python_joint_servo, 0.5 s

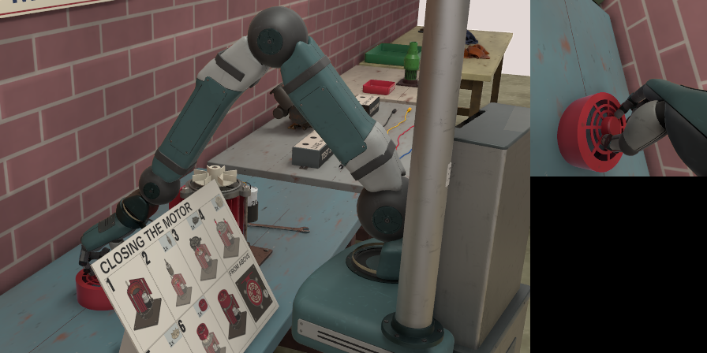R joints -17 31 118 -10 -31, 586 160 61, 23 -26 -94, 74 67 0, 19, tips 15 24 124, 15 72 125, 6 43 75. Torso joints 569. Base. Camera -362 1032 720, 52 -79 -34, -83 -56 2
arm.servo_j([-0.304, 0.539, 2.053, -0.173, -0.545])
arm.gripper.move(0.019)
arm.move_thumb(0.015, 0.024, 0.124)
arm.move_index(0.015, 0.072, 0.125)
arm.move_middle(0.006, 0.043, 0.075)
torso.move(0.569)
base.move(0.000, 0.000, 0.000)

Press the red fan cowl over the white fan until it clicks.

arm.servo_j([-0.304, 0.540, 2.052, -0.172, -0.544])
arm.gripper.move(0.001)
arm.move_thumb(0.015, 0.028, 0.123)
arm.move_index(0.015, 0.066, 0.125)
arm.move_middle(0.007, 0.043, 0.069)
